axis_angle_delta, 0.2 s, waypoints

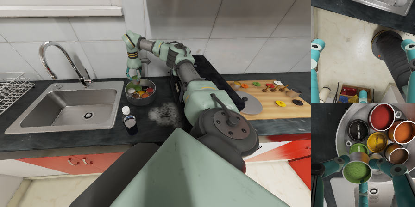R 590 -429 124, 0 0 -100, -27 96 0, 47, tips 0 -37 147, 18 10 147, -32 19 148. L 521 191 436, 0 0 -100, 0 -100 0, 142, tips 0 82 147, 71 -41 147, -71 -41 147. Base. Head -48 48. Camera 80 -60 547, 45 -50 -75, -74 -67 0

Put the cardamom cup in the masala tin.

right position: 0.5 0.0 -2.9; gripper: 3.2; thumb: 0.0 1.1 -0.2; index: -1.0 -0.5 -0.4; middle: 1.2 -0.9 -0.3
left position: 0.0 0.0 0.0
base: 0.0 0.0 0.0
